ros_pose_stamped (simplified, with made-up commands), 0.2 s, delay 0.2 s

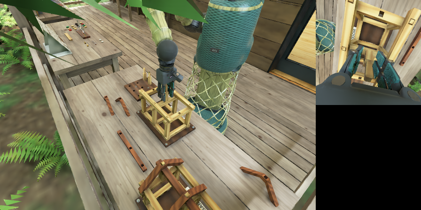R 760 -80 204, 0 0 -100, 91 -41 0, 38. Base. Camera 1336 211 743, -62 -37 -69, -50 86 0
pose: {position: {x: 0.7603, y: -0.0803, z: 0.2042}, orientation: {x: -0.840, y: -0.543, z: 0.000, w: 0.001}}
gripper: {position: 0.0383}
base: {forward: 0.0000, left: 0.0000, turn_left: 0.000}

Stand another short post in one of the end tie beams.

pose: {position: {x: 0.7583, y: -0.0838, z: 0.2416}, orientation: {x: -0.840, y: -0.543, z: 0.000, w: 0.001}}
